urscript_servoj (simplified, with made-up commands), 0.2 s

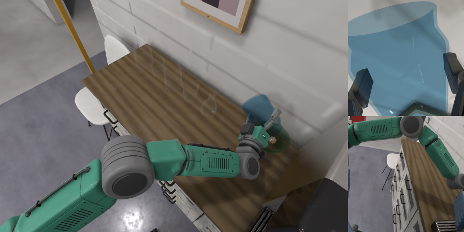R joints 95 67 130 125 145 49 -24, 322 -162 352, 4 98 -21, 100 -3 6, 116. L joints 120 -2 24 66 44 57 1, 826 220 163, 91 41 -2, -26 54 -80, 87. Torso joints 219. Base. Camera 371 100 698, 30 46 -84, 82 -57 -1
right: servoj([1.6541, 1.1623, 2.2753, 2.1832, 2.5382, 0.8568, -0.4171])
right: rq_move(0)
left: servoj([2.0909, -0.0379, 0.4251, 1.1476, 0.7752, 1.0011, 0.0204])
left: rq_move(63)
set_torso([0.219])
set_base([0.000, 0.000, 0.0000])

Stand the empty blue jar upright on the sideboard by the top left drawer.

right: servoj([1.6552, 1.1619, 2.2744, 2.1835, 2.5366, 0.8564, -0.4154])
left: servoj([2.1830, 0.0291, 0.4520, 1.3644, 0.7246, 1.1083, 0.2290])
left: rq_move(84)
set_base([0.000, 0.000, -0.0002])
